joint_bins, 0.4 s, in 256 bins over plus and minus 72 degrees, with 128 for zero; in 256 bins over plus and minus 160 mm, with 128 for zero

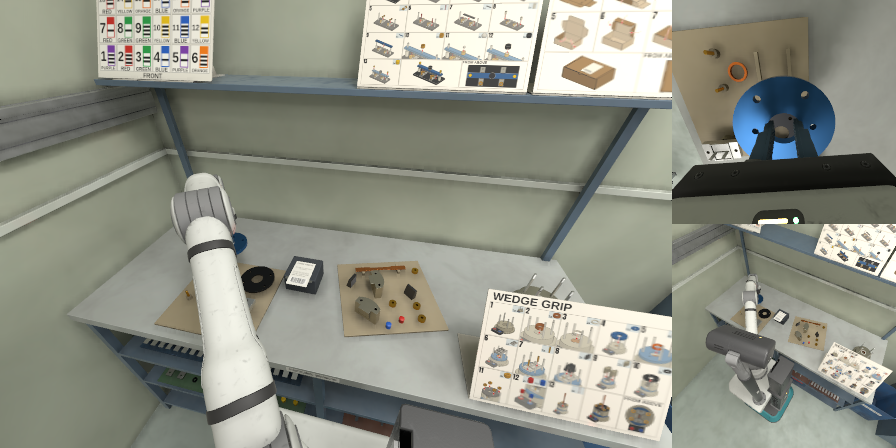R joints 53 54 59 0 67 127, 482 -559 173, -1 0 -100, 0 -100 0, 25. Torso joints 592. Base. Head -77 36. Camera -56 64 780, 18 -79 -59, -98 -22 0

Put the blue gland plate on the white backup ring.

128 128 128 128 128 128 79 128 114 128 128 128 128
